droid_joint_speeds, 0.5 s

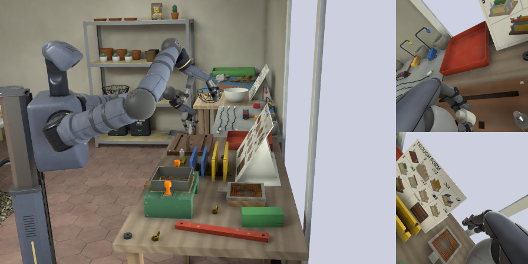R joints 114 35 -76 90 -101 96 -127, 571 -148 394, 0 0 -100, 100 0 0, 96, tips 15 -12 123, 21 106 124, 4 106 125, -13 107 122, -28 104 102. L joints 68 59 -59 85 57 -69 34, 641 404 121, 0 0 -100, -98 -17 0, 17, tips 15 -31 124, 24 -62 125, 6 -63 124, -10 -43 56, -22 -42 51. Torso joints 674. Base. Camera 237 -1576 704, 21 93 -29, 97 -23 -2

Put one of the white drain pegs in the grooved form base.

[0.00, 0.00, 0.00, 0.00, 0.00, 0.00, 0.00, 0.00, 0.000, 0.000, 0.000, 0.000, 0.000, 0.000, 0.000, 0.000, 0.000, 0.000, 0.000, 0.000, 0.000, 0.000, 0.000, -0.16, -0.03, -0.02, -0.11, -0.07, 0.20, 0.00, 0.98, 0.000, 0.000, 0.000, 0.000, 0.000, 0.000, 0.000, 0.000, 0.000, 0.000, 0.000, 0.000, 0.000, 0.000, 0.000, 0.000, 0.000, 0.000, 0.000]
